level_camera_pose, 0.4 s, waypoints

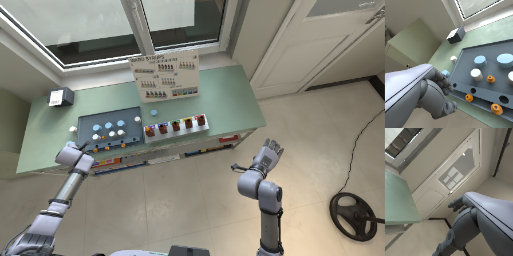R 325 671 142, 42 85 33, 49 -52 70, 96, tips 15 -12 123, 26 105 124, 5 106 125, -16 106 122, -40 102 103. L -606 813 173, 0 100 -1, 88 0 -48, 23, tips 15 -28 124, 22 -66 126, 5 -66 126, -11 -40 66, -27 -38 59. Base. Camera 916, 0 93 36, 100 0 0
R581668286542585533549448570096t500500500i500500500m500500500r500500500l500500500 L349703293500600499588500452023t500500500i500500500m500500500r500500500l500500500 B500500500

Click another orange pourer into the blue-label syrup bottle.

R581668286541585532549450571096 L349711298m500499499r500500499
